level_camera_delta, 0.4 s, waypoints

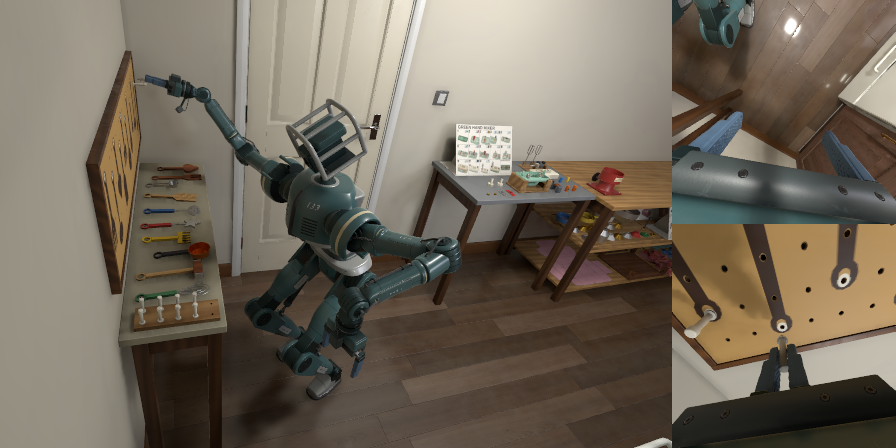R -664 503 1634, -91 -25 -32, 33 0 -94, 11. L 152 904 727, 0 100 0, 65 0 -76, 110. Base. Camera 961, 8 54 84, 99 -15 0

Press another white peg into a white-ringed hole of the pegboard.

R496499497500500500489 L500500500 B500500500
